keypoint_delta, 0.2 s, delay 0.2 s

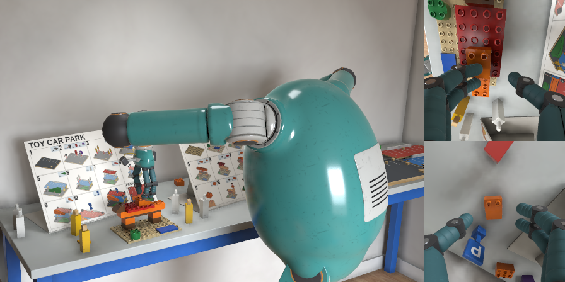R 293 644 2184, 0 100 0, -22 0 -98, 58, tips 0 -38 145, 12 37 147, -12 37 147. L -207 606 1672, -1 100 -1, -59 0 81, 35, tips 0 27 145, 12 -23 144, -12 -26 147. Base. Camera 714, 1 25 97, 100 -3 0

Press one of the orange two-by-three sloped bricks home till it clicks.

R498499501501500504499500495t500500500i500500500m500500500 L497483499496499507502500499t500501500i500490507m500500500 B500500500
